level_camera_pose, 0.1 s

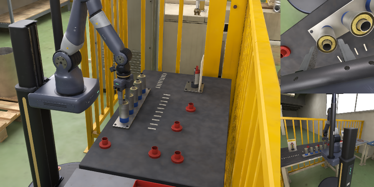R -77 772 1459, 0 100 0, 50 0 86, 51. Base. Camera 908, 0 45 89, 100 0 0
R481693615500600500550500586051 B500500500

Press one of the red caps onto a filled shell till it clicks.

R484690614500600500550500586046
